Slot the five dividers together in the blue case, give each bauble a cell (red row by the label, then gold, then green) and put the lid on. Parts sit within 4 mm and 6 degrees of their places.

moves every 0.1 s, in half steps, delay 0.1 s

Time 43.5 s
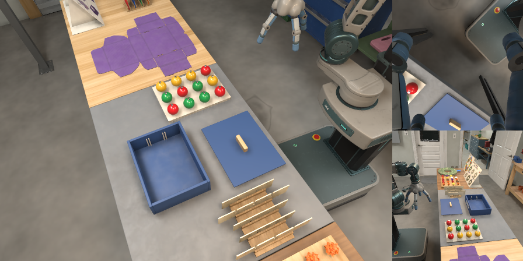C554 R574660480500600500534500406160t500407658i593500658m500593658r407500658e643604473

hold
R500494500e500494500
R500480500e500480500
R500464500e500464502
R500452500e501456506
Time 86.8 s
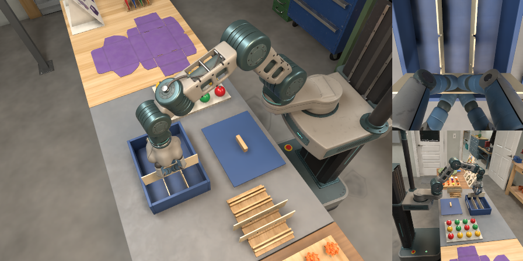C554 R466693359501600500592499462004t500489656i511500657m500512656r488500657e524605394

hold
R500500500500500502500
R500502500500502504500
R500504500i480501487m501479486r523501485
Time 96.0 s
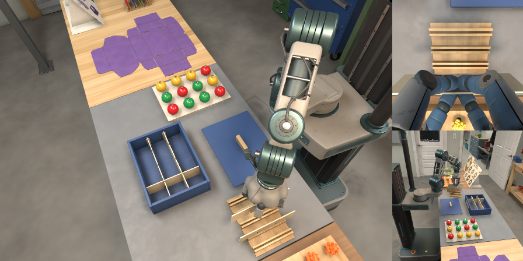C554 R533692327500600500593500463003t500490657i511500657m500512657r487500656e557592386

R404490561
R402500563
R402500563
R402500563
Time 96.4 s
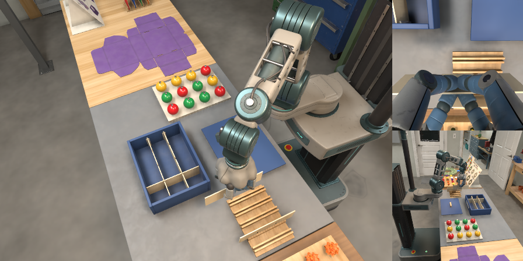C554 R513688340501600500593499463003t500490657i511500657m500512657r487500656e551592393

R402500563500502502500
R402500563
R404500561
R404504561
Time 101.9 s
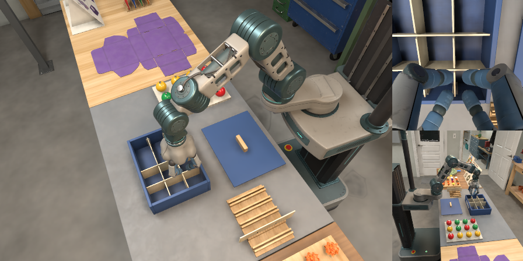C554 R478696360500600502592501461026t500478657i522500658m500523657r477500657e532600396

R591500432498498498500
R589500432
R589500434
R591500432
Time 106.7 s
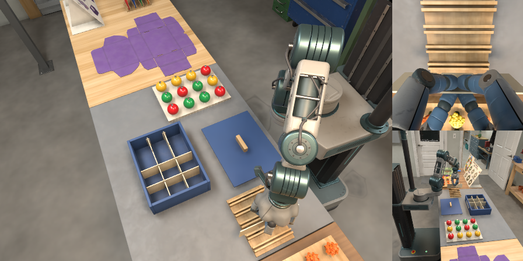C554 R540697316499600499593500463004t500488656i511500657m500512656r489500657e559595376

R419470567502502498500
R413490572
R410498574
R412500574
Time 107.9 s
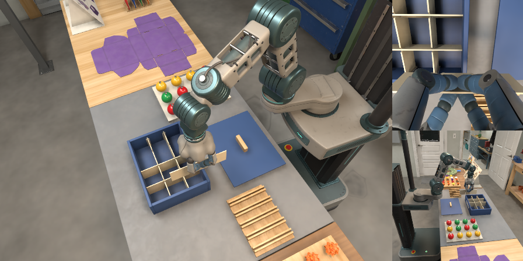C554 R487688361501600500593499462004t500488656i511500657m500512656r489500657e539595402

R413504572
R413506572
R413512572
R417516569500502502500
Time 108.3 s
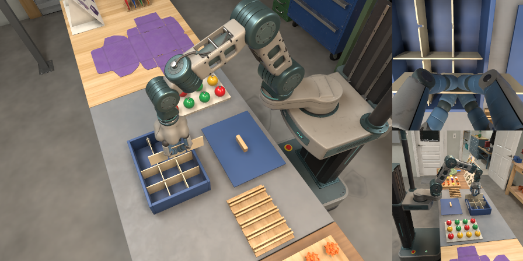C554 R469689376501600500593499462004t500488656i511500657m500512656r489500657e529599406

R431518556
R451514540
R475508521
R491502507
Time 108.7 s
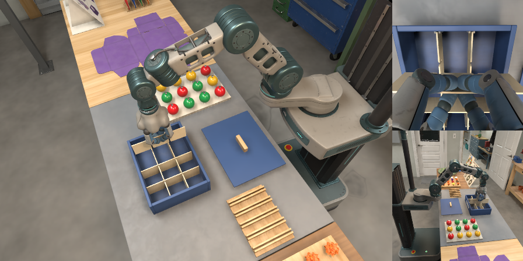C554 R454693389501600500592499462004t500488656i511500657m500512656r489500657e519605410

hold
hold
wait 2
R500500500500498500500
R500502500500496498500
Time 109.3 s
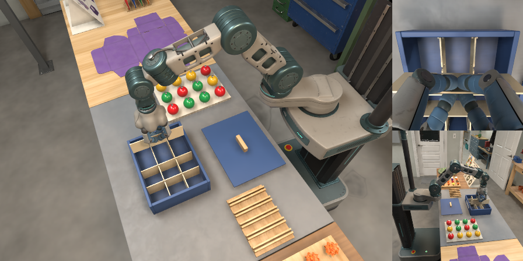C554 R453693390500600500592500462004t500488656i511500657m500512656r489500657e519606411

R500506500500496498500
R500510498
R502510498
R502510500
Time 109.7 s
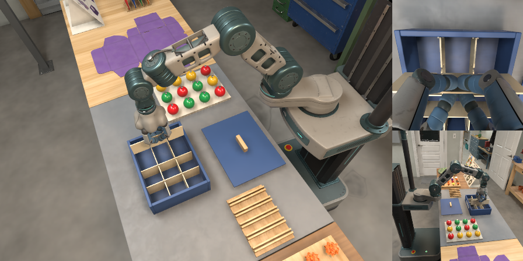C554 R453694390501600500593499464004t500488656i511500657m500512656r489500657e518606411

R500512502
R500512500
R500512500
R500508500
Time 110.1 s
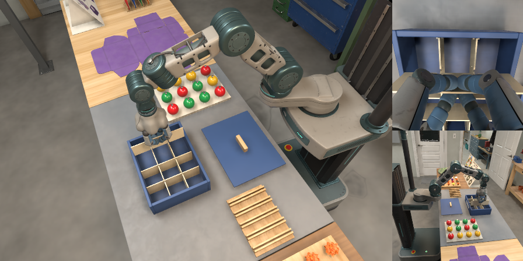C554 R453697390501600500593499464004t500488656i511500657m500512656r489500657e517607410

hold
hold
R500502500t500512493i477499485m500479486r523499486
R500516500
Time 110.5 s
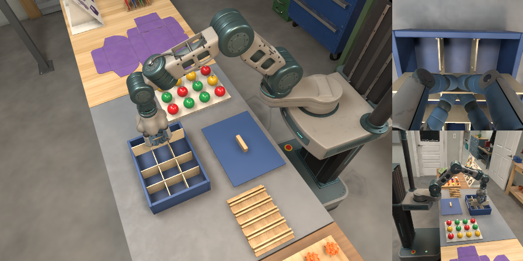C554 R453698390501600500593499464004t500488656i511500657m500512656r489500657e517607410

R500530500
R500538500
R500540500
R500540500
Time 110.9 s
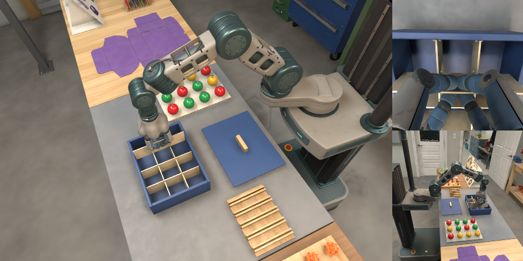C554 R453704390501600500593499464004t500488656i511500657m500512656r489500657e515609410

R500538500
R500534500
R500530500
R500518500
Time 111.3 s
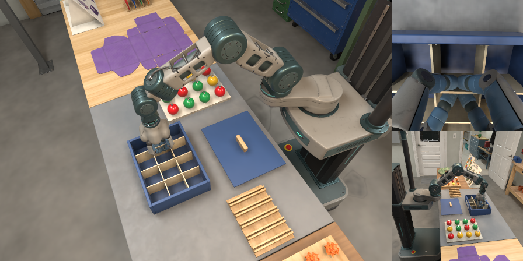C554 R453712390501600500593499464004t500488656i511500657m500512656r489500657e513612409

R500506500i477499485r523499486
Ri477499485r522499486
Ri477499485r522499486
Rt500509495i482499490m500484490r517499490
Rt500503498i494500497m500494497r506500497
R500500500t500499500i501500500m500501500r499500500
Rt500497500i503500500m500503500r497500500
Rt500495500i505500500m500505500r495500500
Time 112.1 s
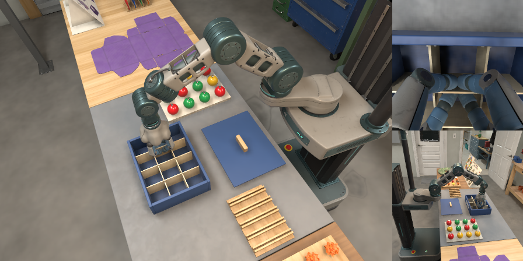C554 R453713390501600500593499464007t500487656i512500657m500513657r487500657e512612409

Rt500493500i508500500m500507500r492500500
Rt500493501i508500500m500507501r492500500
R500494500t500498501i503500500m500502501r497500500
R500470500
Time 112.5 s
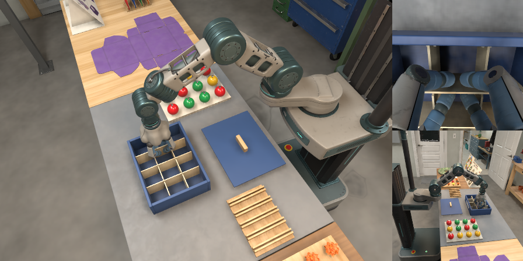C554 R453713390501600500593499464020t500481656i519500657m500520657r480500657e512612409

R500444502
R503422512
R503420527500502500500
R503446539500516500500
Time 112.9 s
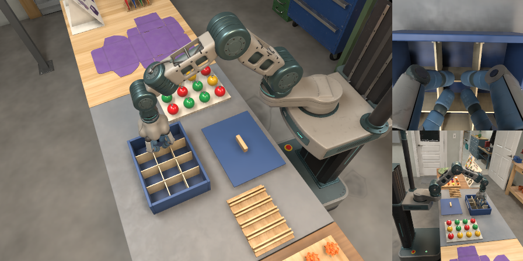C554 R453703390500600500593500464020t500480657i520500657m500520657r480500657e516608411

R505478543500530498500
R503496541500536498500
R504500537500538500500
R504500537500538500500
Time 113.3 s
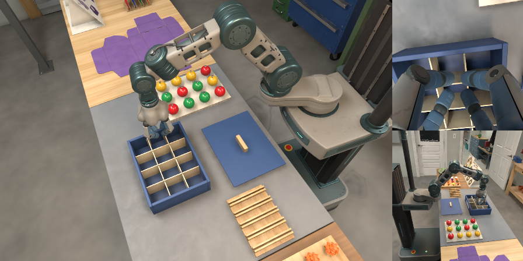C554 R454696399501600500585499448020t500480657i520500657m500519657r480500657e519605415

R504500537500538500500
R504500535500538500500
R504500535500538500500
R504500535500538500500
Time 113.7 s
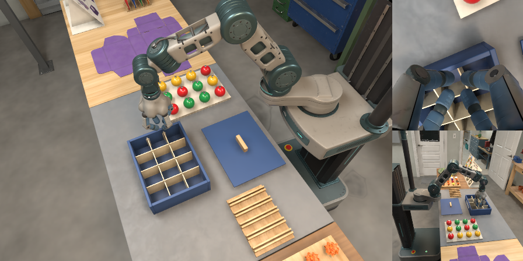C554 R455696406500600499567499426020t500480657i520500657m500519657r480500657e520603419

R504502535500538498500
R504500535502538498500
R504502535502538500500
R504502535500538500500
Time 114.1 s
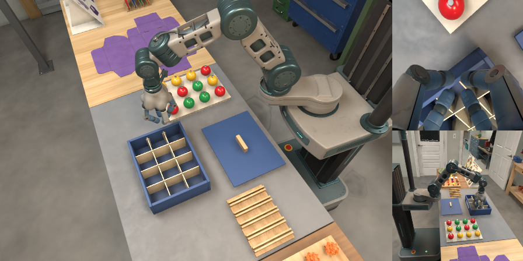C554 R456696414501600500544499410020t500480657i520500657m500519657r480500657e521602422

R504504537500538500500
R504504535500538500500
R504504533500538500500
R504506535500538500500
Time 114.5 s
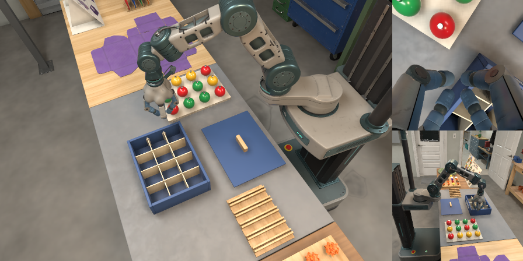C554 R457697421500600500516499401020t500480657i520500657m500519657r480500657e522601425

R504506535500536500500
R504506535502536500500
R504508533502538500500
R504510535500538500500
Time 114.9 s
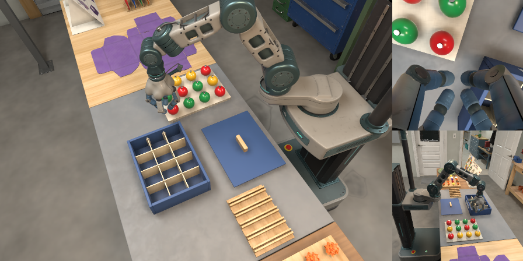C554 R457698429500600500489500401020t500480657i520500657m500519657r480500657e522601428

R504510537500536500500
R505512543500526500500
R507514543500514500500
R504510531500506500500
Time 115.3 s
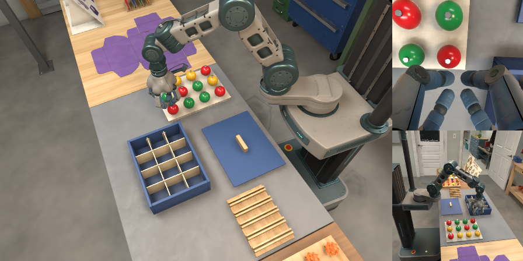C554 R458700437500600500465500406020t500480657i520500657m500519657r480500657e522602431

hold
hold
hold
R511520505
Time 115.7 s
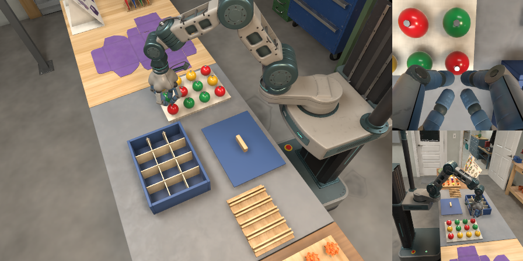C554 R459702440500600500462500407020t500480657i520500657m500519657r480500657e522602433

R521538509
R515544508
R506538503
R502524500
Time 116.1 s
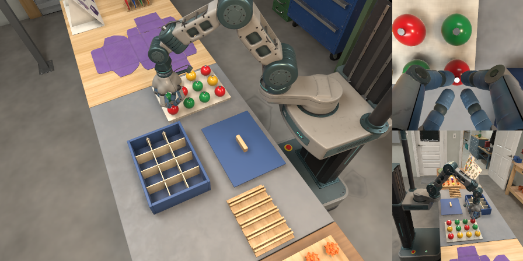C554 R462708442500600500462500407020t500480657i520500657m500519657r480500657e521602434

hold
R500500500
hold
Rt500504500i496500500m500495500r504500500
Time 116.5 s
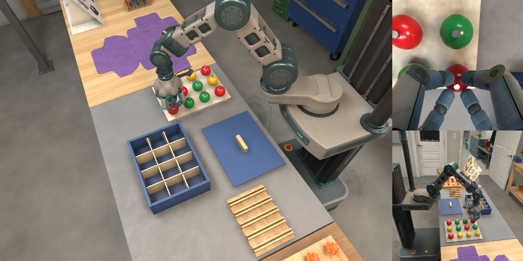C554 R462711442500600500462500407020t500480657i520500657m500519657r480500657e520603434

hold
Rt500504500i495500500m500495500r504500500
Rt500500501i495500500m500495500r504500500
Rt500499500i495500500m500494500r504500500
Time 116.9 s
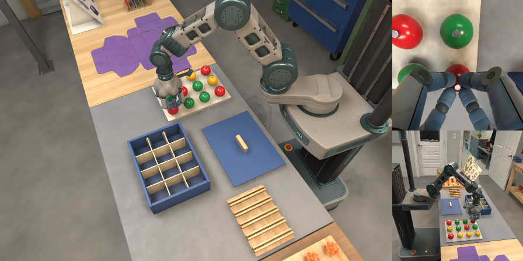C554 R462711442500600500462500407013t500483658i516500657m500516658r484500657e520603434

Ri500500499m500499499r504500500
Rt500504498i496500498m500496497r503500498
hold
hold
hold
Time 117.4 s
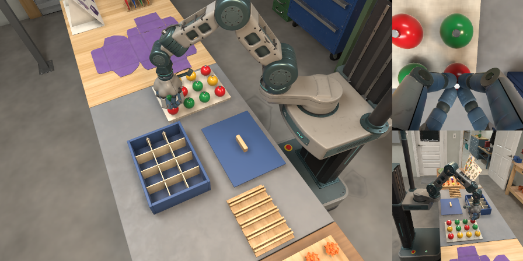C554 R462711442500600500462500407008t500485657i514500657m500512657r486500657e520603434

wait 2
R500502500m500497499
R500500500
R500498500
R500492500
R500468500
R500440498
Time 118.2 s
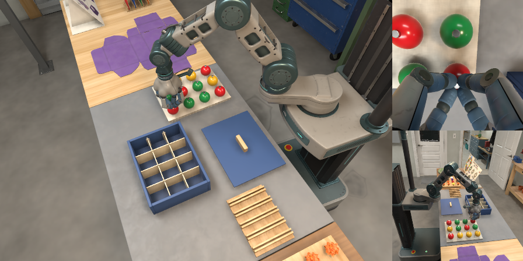C554 R462710442500600500462500407007t500485657i513500657m500512657r486500656e520603434

R506416481
R511410459
R519432428
R526464404
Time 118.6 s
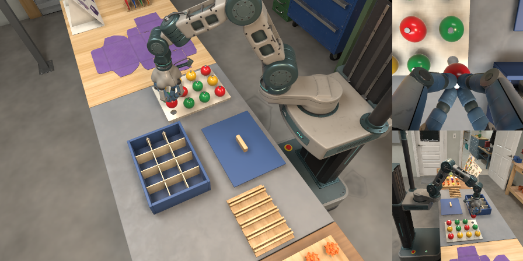C554 R463694438499600500462500407007t500485657i513500657m500512657r486500656e528598431

R529486391
R532496387
R532500387
R532500387
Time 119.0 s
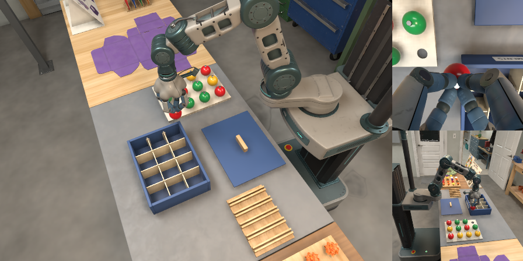C554 R469689416499600500462500407007t500485657i513500657m500512657r486500656e535594421

R532500387
R532500389
R532500389
R532500389
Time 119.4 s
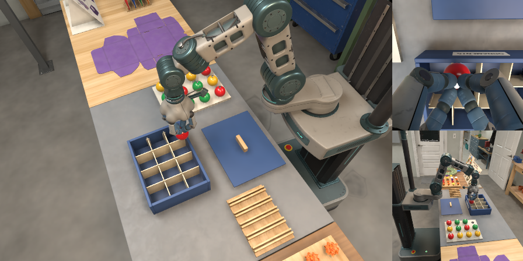C554 R475689392500600500462500407007t500485657i513500657m500512657r486500656e538593410

R532500389
R529502393
R525518406
R521536424
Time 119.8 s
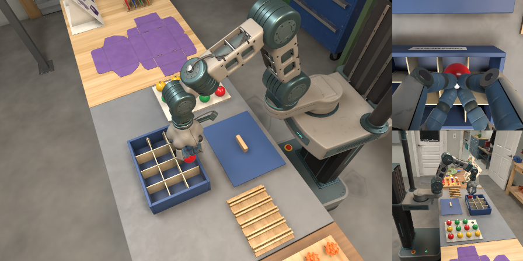C554 R482690368500600500462500407007t500485657i513500657m500512657r486500656e540594398

R513560455
R506574483
R500572498
R500556502
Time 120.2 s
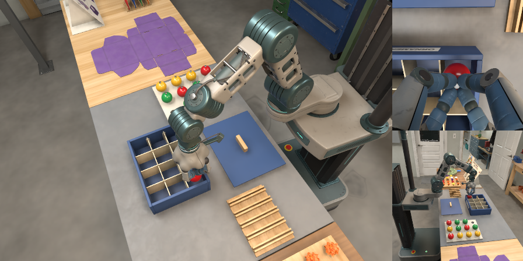C554 R485701357500600500462500407007t500485657i513500657m500512657r486500656e536597390

R500536502
R500522502
hold
hold
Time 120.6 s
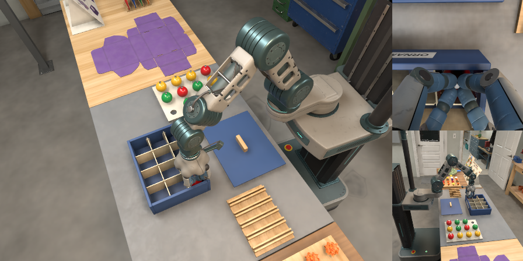C554 R485710357500600500462500407007t500485657i513500657m500512657r486500656e533600388

R500500500
hold
Ri498500499m500498499
R500498500t500501500i499500500m500499500r501500500
Rt500499500i501500500m500501500r499500500
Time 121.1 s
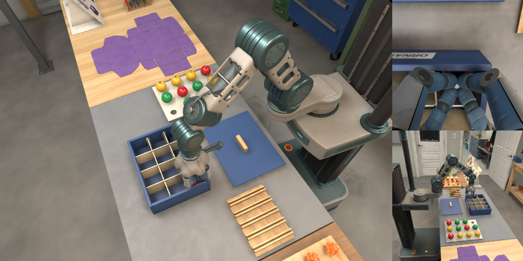C554 R485710357500600500462500407007t500485657i513500657m500512657r486500656e532600388

R500498500t500498500i502500500m500502500r498500500
hold
Ri503500500m500504500
Rr498500500
R500496500t500497500i504500500m500505500r496500501
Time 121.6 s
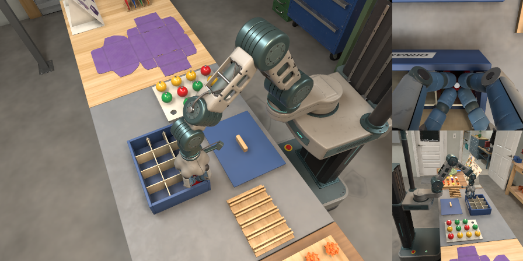C554 R485710357500600500462500407011t500484657i515500657m500514657r485500656e533600388

R500472500
R499448506t500498501m500503501
R496442536
R490450569
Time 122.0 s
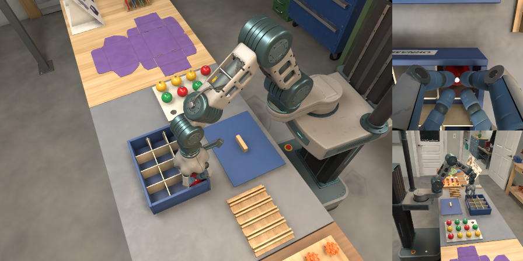C554 R485705358500600500462500407019t500481657i519500657m500519657r481500657e535598390

R485472593
R483490605
R483500609
R483500611
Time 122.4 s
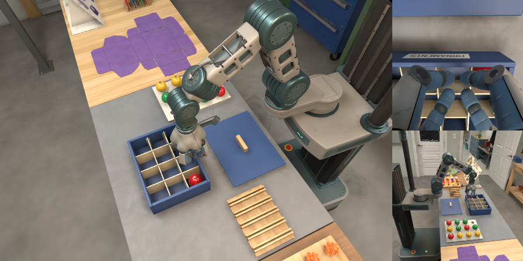C554 R482698376500600499462499407020t500481658i519500657m500520658r481500657e538594401

R483500609
R483500609
R483500609
R485500609
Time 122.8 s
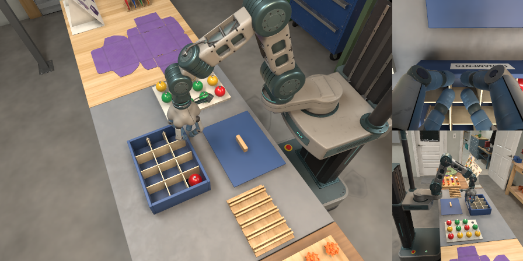C554 R479698399500600499462499407020t500481658i519500657m500520658r481500657e538593413

R485500609
R483500609
R483500611
R483500609
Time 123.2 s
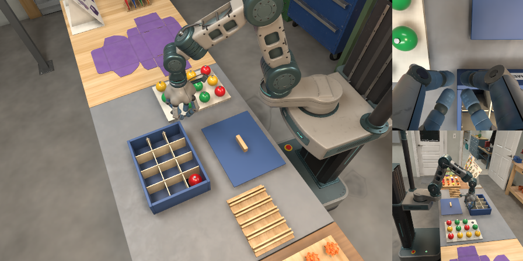C554 R475698422500600499462500407020t500481658i519500657m500520658r481500657e536594424

R483504609
R483506609
R483510609
R484512603
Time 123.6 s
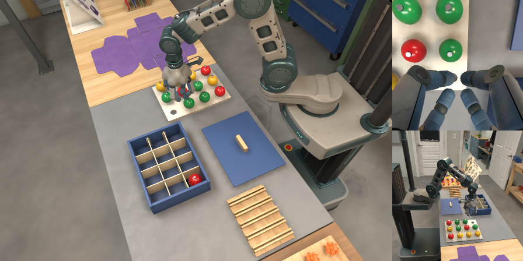C554 R472699446500600499462500407020t500481658i519500657m500520658r481500657e532596436

R488514585
R491512561
R494506532
hold
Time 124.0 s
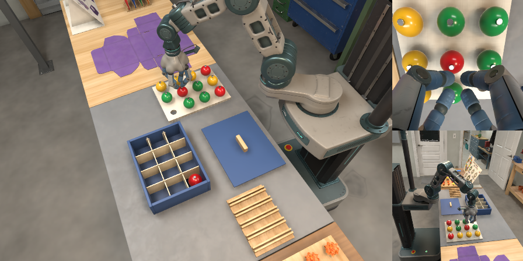C554 R469701464500600499462499407020t500481658i519500657m500520658r481500657e528599446

hold
hold
hold
R512520503
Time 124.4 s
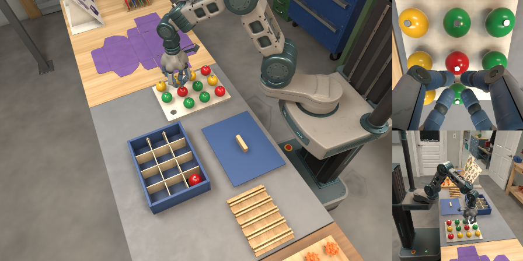C554 R469702465500600500462500407020t500481658i519500657m500520658r481500657e528600447

R521538509
R515544508
R506538503
R502524500
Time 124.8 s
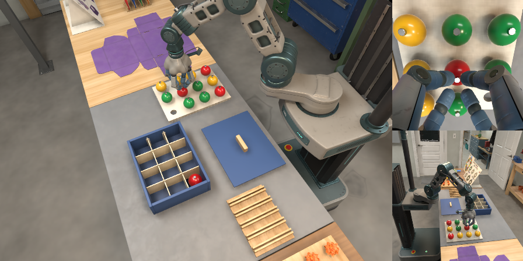C554 R472708466500600500462500407020t500481658i519500657m500520658r481500657e527600448

hold
hold
hold
Rt500506500i496500501m500494500r504500501
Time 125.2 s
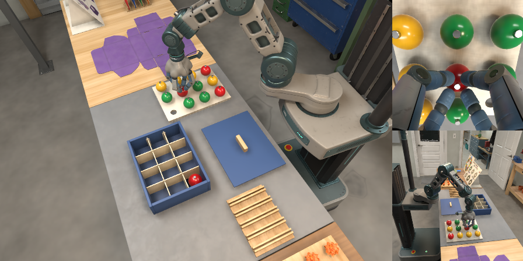C554 R472711466500600500462500407020t500481658i519500657m500520658r481500657e526601448

hold
Rt500506500i495500500m500494500r505500500
Rt500501499i494500499m500494499r506500499
Ri494500499m500499499r506500499
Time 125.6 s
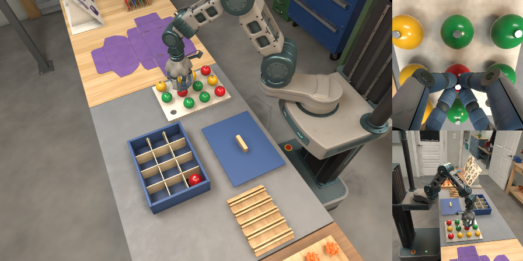C554 R472711467500600500462500407011t500485658i515500658m500515658r485500658e526601448

Rt500500499i495500500r501500500
Rt500503499i496500498m500495498r504500498
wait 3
Ri497500498
hold
hold
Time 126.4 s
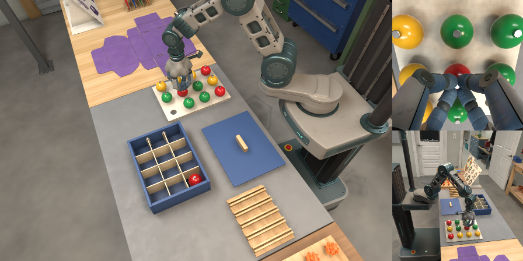C554 R472710466500600500462500407006t500487657i513500657m500512658r486500658e526601448

hold
R500500500
R500498500
R500492500
R500470500
R498444496t500502499i498500499m500496498
R500422484
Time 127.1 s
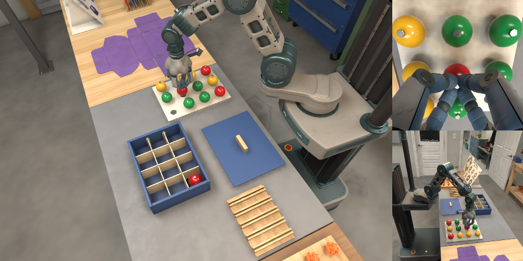C554 R472706466500600500462500407006t500487657i512500657m500512658r486500658e527600448

R502412466
R506432434
R507460408
R507484392
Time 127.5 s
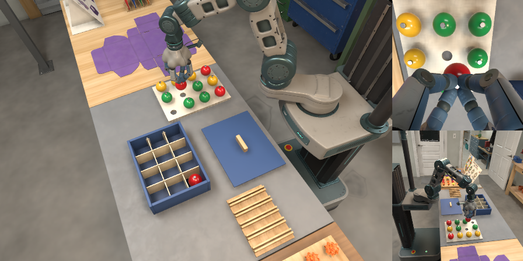C554 R472691457499600500462500407006t500487657i512500657m500512658r486500658e535595442

R509494390
R509498390
R509500390
R507500390
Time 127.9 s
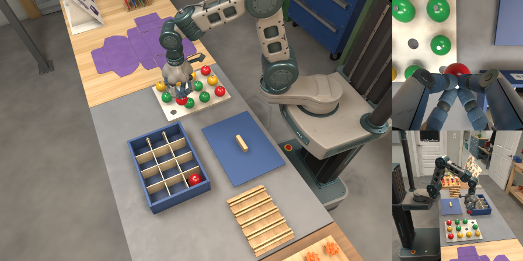C554 R474689433500600500462500407006t500487657i512500657m500512658r486500658e539593430

R507500390
R509500390
R509500392
R509500392
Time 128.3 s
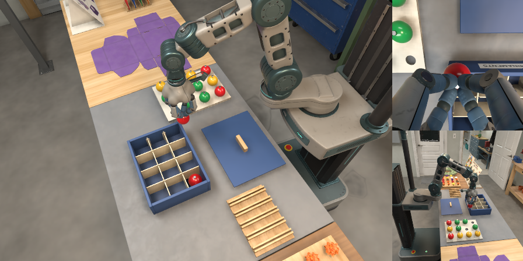C554 R476689410500600500462500407006t500487657i512500657m500512658r486500658e540592420

R507500390
R507500392
R509504396
R507518406
